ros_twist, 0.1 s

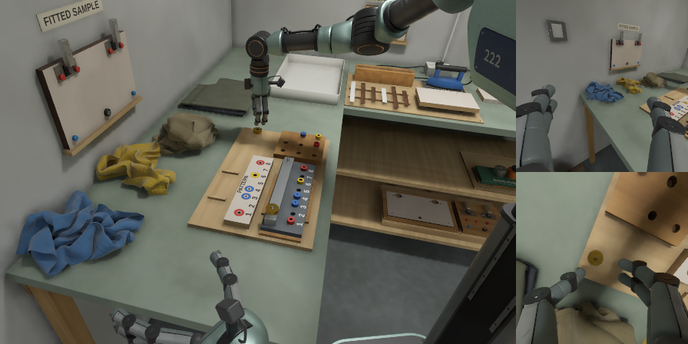R 397 -648 83, 0 1 -100, -12 99 1, 47, tips 0 -33 145, 12 31 146, -12 31 146. L 593 102 230, 63 -77 -7, -77 -63 -5, 126, tips 0 75 145, 12 -74 147, -12 -74 147. Base. Camera 525 388 635, -10 -79 -60, -99 11 3

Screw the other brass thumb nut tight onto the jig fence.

right_twist: {linear: {x: -0.002, y: -0.033, z: -0.113}, angular: {x: 0.00, y: 0.00, z: 1.39}}
right_gripper: {position: 0.047}
right_thumb: {thumb_x: 0.000, thumb_y: 0.000, thumb_z: 0.000}
right_index: {index_x: 0.000, index_y: 0.000, index_z: 0.000}
right_middle: {middle_x: 0.000, middle_y: 0.000, middle_z: 0.000}
left_twist: {linear: {x: 0.000, y: 0.000, z: 0.000}, angular: {x: 0.00, y: 0.00, z: 0.00}}
left_gripper: {position: 0.126}
left_thumb: {thumb_x: 0.000, thumb_y: 0.000, thumb_z: 0.000}
left_index: {index_x: 0.000, index_y: 0.000, index_z: 0.000}
left_middle: {middle_x: 0.000, middle_y: 0.000, middle_z: 0.000}
cmd_vel: {linear: {x: 0.000, y: 0.000}, angular: {z: 0.00}}
